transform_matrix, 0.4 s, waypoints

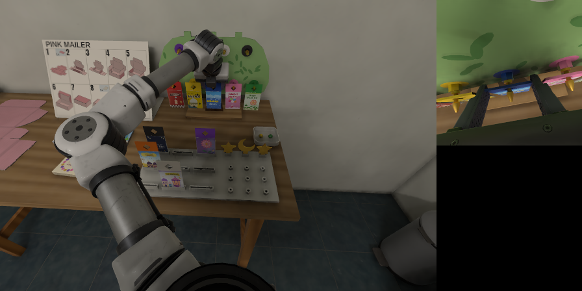R 933 41 903, 61 -1 -79, -2 -100 0, 60. Base. Camera 252 2 1242, 72 2 -69, 3 -100 0
matrix: 0.789 -0.022 0.613 0.933 -0.020 -1.000 -0.011 0.041 0.614 -0.003 -0.790 0.903; gripper: 0.060
base: 0.000 0.000 0.000

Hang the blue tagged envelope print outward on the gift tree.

matrix: 0.789 -0.022 0.613 0.933 -0.019 -1.000 -0.011 0.041 0.613 -0.003 -0.790 0.903; gripper: 0.075
